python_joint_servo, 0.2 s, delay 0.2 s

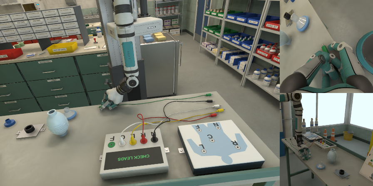R joints 18 72 111 -88 50 3, 341 -291 849, -28 -71 -64, 24 60 -77, 22, tips 0 32 91, 19 -6 146, -3 -10 125, 8 -13 107, -20 -6 147. Torso joints 877. Base. Camera 1098 -315 1381, -79 27 -54, 38 92 -10
arm.servo_j([0.310, 1.257, 1.930, -1.540, 0.870, 0.058])
arm.gripper.move(0.022)
arm.move_thumb(0.000, 0.032, 0.091)
arm.move_index(0.019, -0.006, 0.146)
arm.move_middle(-0.003, -0.010, 0.125)
arm.move_ring(0.008, -0.013, 0.107)
arm.move_little(-0.020, -0.006, 0.147)
torso.move(0.877)
base.move(0.000, 0.000, 0.000)

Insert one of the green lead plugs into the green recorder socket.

arm.servo_j([0.315, 1.261, 1.895, -1.457, 0.871, 0.016])
arm.gripper.move(0.029)
arm.move_thumb(0.000, 0.028, 0.100)
arm.move_middle(-0.011, -0.015, 0.113)
arm.move_ring(0.012, -0.017, 0.093)
arm.move_little(-0.019, -0.006, 0.147)
